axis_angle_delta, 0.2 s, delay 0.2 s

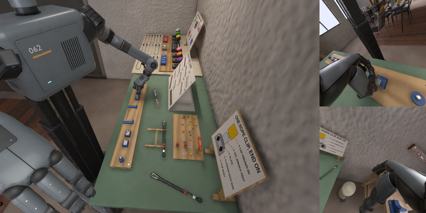R 477 -283 532, 0 0 -100, 100 0 0, 96, tips 17 -13 122, 29 106 123, 6 107 125, -18 107 121. L 82 489 69, -16 9 -98, 26 96 4, 0, tips 17 -36 108, 24 -52 109, 6 -44 67, -13 -42 60. Base. Camera 671 -300 794, -34 65 -68, 88 47 2

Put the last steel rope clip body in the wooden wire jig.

right position: 0.0 0.0 0.0
left position: -0.8 0.3 -0.6; rotation: 0.14 0.28 -0.95 1.6; thumb: 0.1 -0.4 -0.2; index: 0.0 0.4 -0.2; middle: 0.0 0.0 0.0; ring: 0.0 0.0 0.0
